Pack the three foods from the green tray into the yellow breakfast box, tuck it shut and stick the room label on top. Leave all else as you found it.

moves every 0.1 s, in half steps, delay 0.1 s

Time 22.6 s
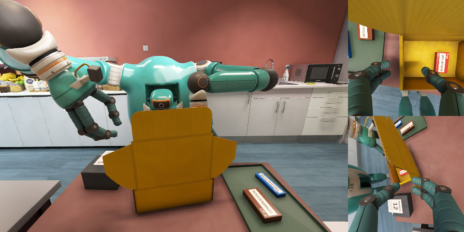C518 R463532336543587526486535407024t500479645i512520647m488520647e392495379 L525571367503598481401500487065t500542646i512459647m488460647e589515406

R502514492486476526500 L600518478
R502516492488476524500 L598526472
R502516492488476524500 L594534466
R502514494488476524500 L586538460
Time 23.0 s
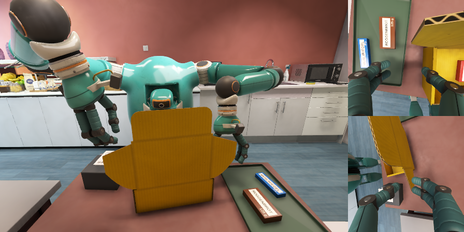C518 R463536334521595523498524403024t500479645i512520647m488520647e400493377 L547576362502598480401500488065t500542646i512459647m488460647e602514419

R502508496492486514500 L574536454
R500502498 L560532444500498500500
R498500498500500500500 L538526434504498500500
L520524430506498500500
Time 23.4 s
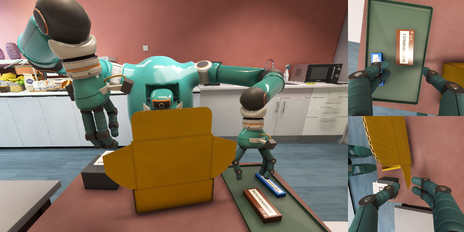C518 R463537334511597520504519402024t500479645i512520647m488520647e405491375 L563584349502598482401500487065t500542646i512459647m488460647e603518420

L506528442504498500500
L502534466
L500522486
L500506496
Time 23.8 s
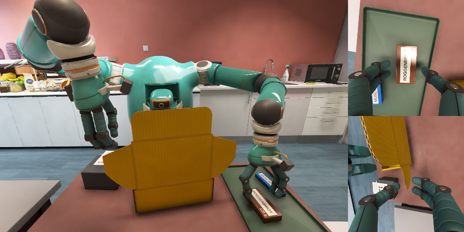C518 R463538333511597520504519402024t500479645i512520647m488520647e405491375 L564589341502599485401500487065t500542646i512459647m488460647e598521415

L500500500500498500500
L498500500
hold
hold
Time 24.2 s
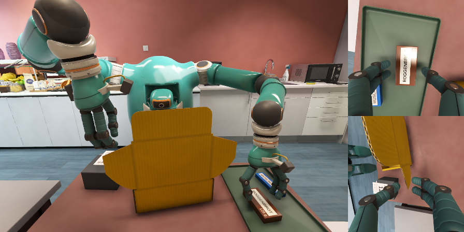C518 R463538333511597520504519402024t500479645i512520647m488520647e405491375 L564590341502599485401500486065t500542646i512459647m488460647e597522415

hold
L502512498
L502526496500498500500t500496500i500504500m500504500
L500532498t500495500i500505500m500505500
L500526500t500495500i500505500m500505500
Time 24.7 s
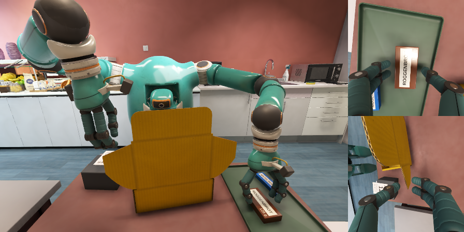C518 R463538333511597520504519402024t500479645i512520647m488520647e405491375 L564593340502599485401500485062t500540646i512461647m488461647e597523414

L500516500t500495500i500505500m500505500
Lt500495500i500505500m500505500
Lt500495500i500505500m500505500
Lt500500499i500505500m500505500
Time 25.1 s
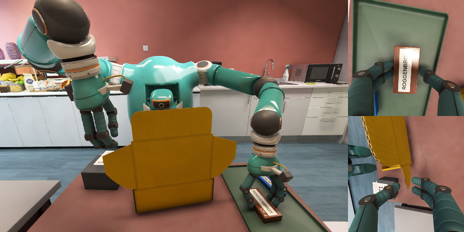C518 R463538333511597520504519402024t500479645i512520647m488520647e405491375 L564596340502599485401500485050t500534646i512467647m488467647e596525414

Lt500498500i500502500m500501500
Lt500493499i500504499m500504499
L500496502t500488498i500506499m500506499
L500478506i500507498m500507498
L496456514t500489497i500508498m500508498
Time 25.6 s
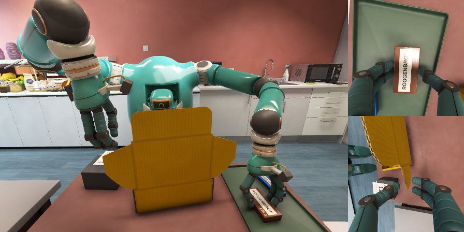C518 R463538333511597520504519402024t500479645i512520647m488520647e405491375 L564594341502599485401500485048t500533645i512468647m488468647e597524414

L490450538t500489498i500509498
L480456564e532466530
L466460578m500508499
L450458580
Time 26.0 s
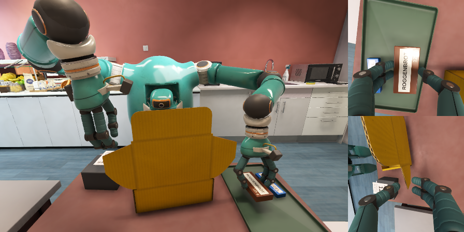C518 R463537333511597520504519402024t500479645i512520647m488520647e405491375 L561585351502599484401500485047t500532645i512468647m488468646e601519418

L436460576
R500500500 L426456562
L414458548
L404462534
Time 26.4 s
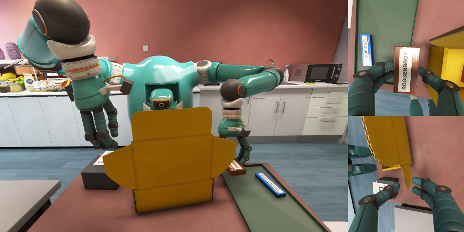C518 R463538334511597520504519402024t500479645i512520647m488520647e405491376 L546576365503599484401500485047t500532645i512468647m488468647e604514421

L398470518
L394480505502498500500
L392496495
L396508488
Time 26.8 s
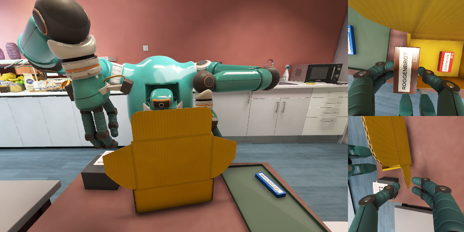C518 R463538333511597520504519402024t500479645i512520647m488520647e405491376 L524571368503599485401500484047t500532645i512468647m488468647e592514409

L414514480
L436514478
L468510486
L490504494
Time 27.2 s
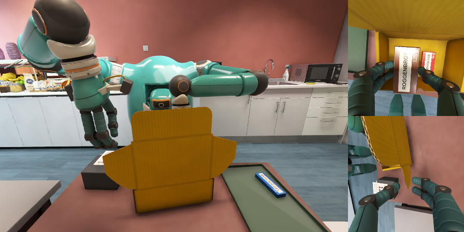C518 R463538333511597520504519402024t500479645i512520647m488520647e405491376 L507574364503599485401501484047t500532645i512468647m488468647e576517399

hold
hold
L500538500
L500576500
L500590502
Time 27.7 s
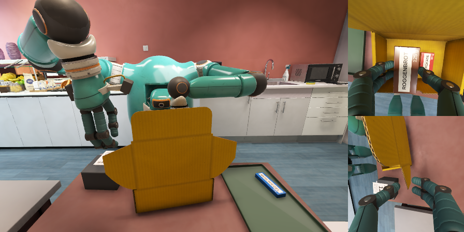C518 R463537334511597520504519402024t500479645i512520647m488520647e405491376 L506577364503599485401500484047t500532645i512468647m488468647e574519399

L500578500
L500560500
L500540500t500492498i500506499m500506499
L500520500t500497500i500502500m500502500
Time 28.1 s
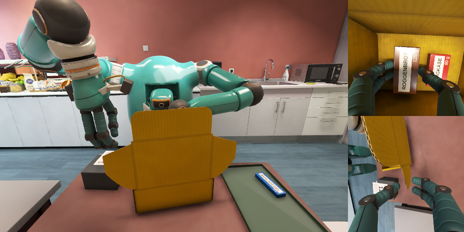C518 R463538333511597520504519402024t500479645i512520647m488520647e405491376 L506594364503599485401500484047t500532645i512468647m488468647e573529400

L500506500t500501500i500499500m500499500
Lt500502500i500498500m500498500
Lt500503500i500497500m500497500
Lt500504500i500496500m500496500
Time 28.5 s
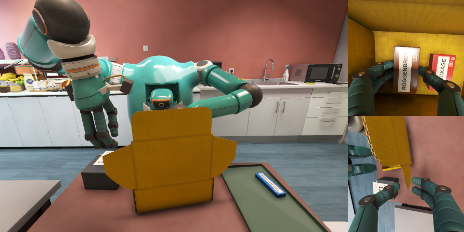C518 R463538334511597520504519402024t500479645i512520647m488520647e405491376 L506597364503599485401500484051t500535646i512466647m488466647e573530400

hold
Lm500498500
hold
hold
L500464502
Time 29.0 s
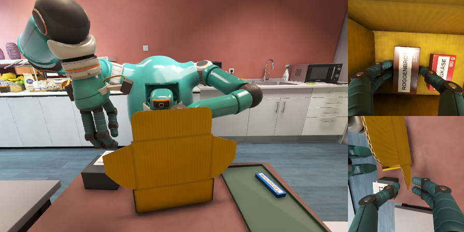C518 R463538334511597520504519402024t500479645i512520647m488520647e405491376 L506597364503599485401500484058t500538646i512463647m488463647e573530400

L500426504498500500500
L504408508
L510412516498502500500t500496500i500504500m500504500
L526428514t500495500i500505500m500505500
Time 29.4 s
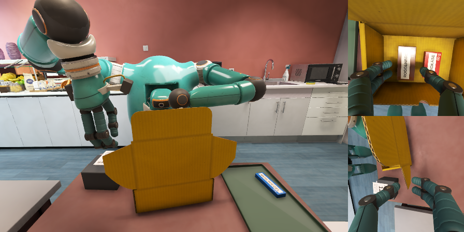C518 R463537334511597520504519402024t500479645i512520647m488520647e405491376 L507581365502599483401500484058t500538646i512463647m488463647e575523399

L544450510t500495500i500505500m500505500
L570472508502498500500t500495500i500505500m500505500
L590488506504498500500t500498500i500502500m500502500
L600502500504500500500t500494499i500505499m500505499e574484552
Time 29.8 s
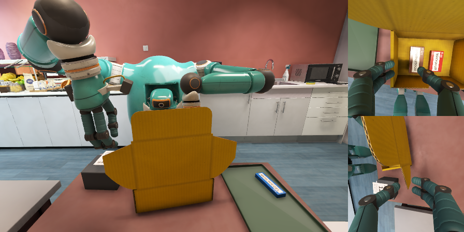C518 R463538333511597520504519402024t500479645i512520647m488520647e405491376 L519572368502599483401500484046t500532646i512469647m488469647e584516404

L604510497504500500500t500498500i500502500m500502500
L606516495506500500500t500494499i500505499m500504499
L604522493506498500500t500501500i500501500m500500501
L604526493504498500500m500500501
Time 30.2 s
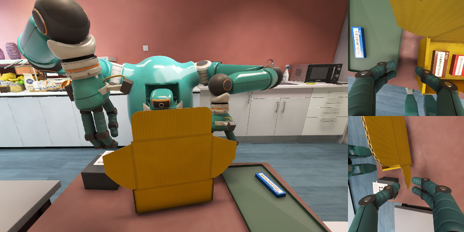C518 R463538334511597520504519402024t500479645i512520647m488520647e405491376 L542574368502599487401500484038t500527645i512473646m488472646e600514416

L602526492504500500500i500499500m500499500
L602526490504500500500
L602530490506498500500
L598538490506498500500
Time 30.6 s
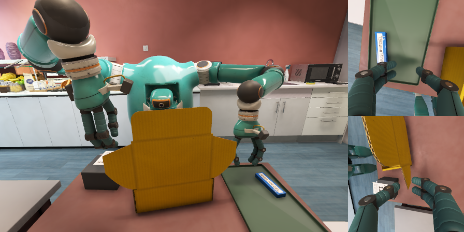C518 R463538334511597520504519402024t500479645i512520647m488520647e405491376 L564580366502600491401500483041t500530645i512472646m488472646e609513427

L588544492504498500500
L564546494504498500500
L538544496
L514528498
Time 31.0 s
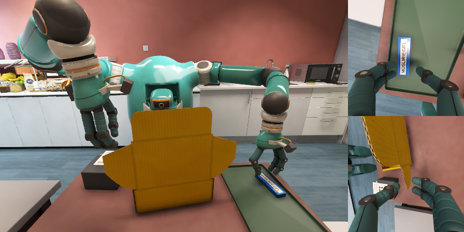C518 R463538334511597520504519402024t500479645i512520647m488520647e405491376 L581589365501600495402500482041t500530645i512472646m488471646e612516433

L504508500500500500500
hold
hold
L496510504500498500500
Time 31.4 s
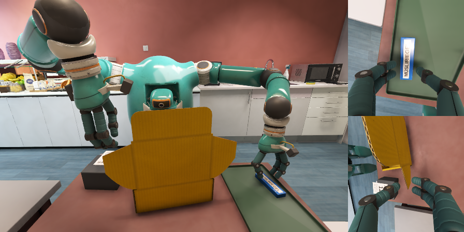C518 R463537334511597520504519402024t500479645i512520647m488520647e405491376 L582591365501600495402500482041t500530645i512472646m488471646e612517433

L492520506
L494524504500498500500
L498520500t500496500i500503500m500504500
L500514500i500504500
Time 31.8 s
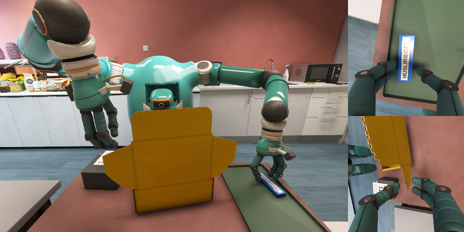C518 R463538333511597520504519402024t500479645i512520647m488520647e405491376 L581595366501600495402500480041t500530645i512472646m488471646e612519433

Lt500496500i500504500m500505500
Lt500496500i500504500m500504500
Lt500496500i500504500m500504500
Lt500496500i500504500m500504500
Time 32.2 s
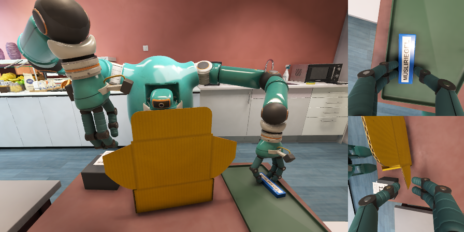C518 R463538334511597520504519402024t500479645i512520647m488520647e405491376 L581597366501600495402500480030t500524645i512477646m488477646e612520433

Lt500499500i500499500m500501500
Lt500496499i500502499m500502499
Lt500492497i500505498m500505498
L498496500t500490497i500508498m500507498
L494476502t500491497
L484454504m500507498
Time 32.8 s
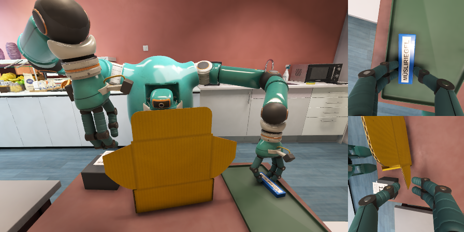C518 R463538333511597520504519402024t500479645i512520647m488520647e405491376 L581596366501600495402500480028t500522645i512478646m488478646e612519433

L458446508e498472490
L430446512500502500500
L410454514
L400458516502502500500
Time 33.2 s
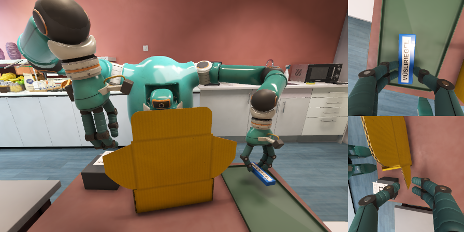C518 R463538334511597520504519402024t500479645i512520647m488520647e405491375 L570584368501600494402500481028t500522645i512478646m488478646e611515431

L398464518
L396466518
L394466515500502500500
L394468511
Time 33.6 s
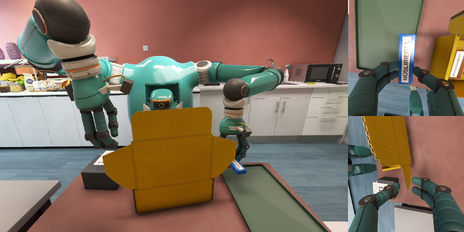C518 R463538334511597520504519402024t500479645i512520647m488520647e405491375 L544576371501600495402500482028t500522645i512478646m488478646e602514419

L394474505
L392482501500502502500e430498438
L390494495
L394506489
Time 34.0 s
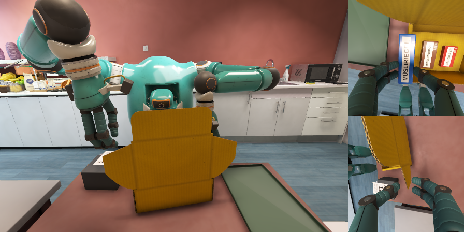C518 R463538333511597520504519402024t500479645i512520647m488520647e405491375 L523572372501600494401500483028t500522645i512478646m488478646e592514408

L412514486500502500500
L434514484
L464508488
L488502496
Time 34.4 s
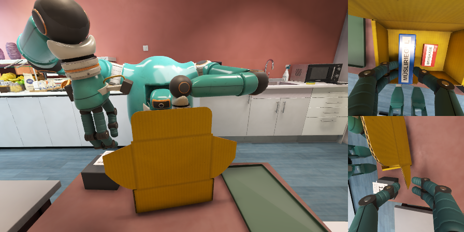C518 R463538333511597520504519402024t500479645i512520647m488520647e405491375 L506574368501600495401500484028t500522645i512478646m488478646e575517399

hold
hold
L500534500
L500564500
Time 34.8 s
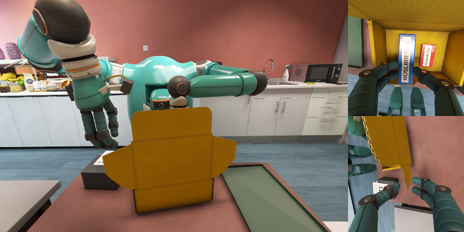C518 R463537334511597520504519402024t500479645i512520647m488520647e405491375 L505575368501600494401500484028t500522645i512478646m488478646e574517398

L502570500
L500558498
L500546500
L500532502t500494498i500505499m500505499
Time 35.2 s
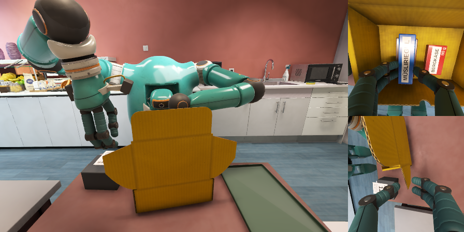C518 R463538333511597520504519402024t500479645i512520647m488520647e405491375 L506589368501600495401500484028t500522645i512478646m488478646e573524399

L500516500t500498500i500502500m500502500
L500506500t500501500i500499500m500499500
Lt500502500i500498500m500498500
Lt500503500i500497500m500497500
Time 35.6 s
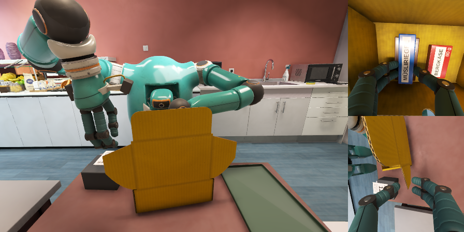C518 R463537334511597520504519402024t500479645i512520647m488520647e405491375 L506592368501600494401500484030t500524645i512476646m488477646e573527399

Lt500504500i500496500m500496500
hold
Lt500503500
hold
Li500499500m500499500
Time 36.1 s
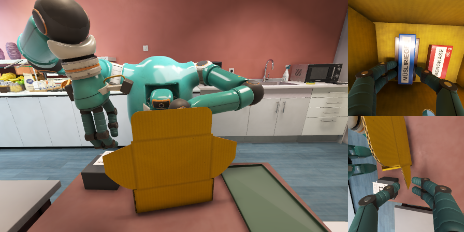C518 R463538334511597520504519402024t500479645i512520647m488520647e405491375 L506592368501600494401500484039t500529645i512472647m488473647e573527399

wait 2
L500468500502502500500
L502436502502506502500
L506426506500518504500
L514436510500532504500t500496500i500504500m500504500
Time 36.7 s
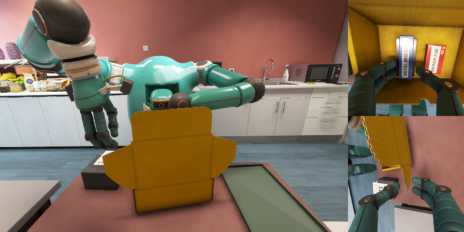C518 R463537333511597520504519402024t500479645i512520647m488520647e405491375 L506583368500600495401499488040t500529645i512472647m488472647e575521399

L520440510502538504500t500495500i500505500m500505500
L524440506502538504500i500505500m500505500
L526442504502538506500t500495500i500505500m500505500
L528444502502538506500t500498500i500501500m500501500
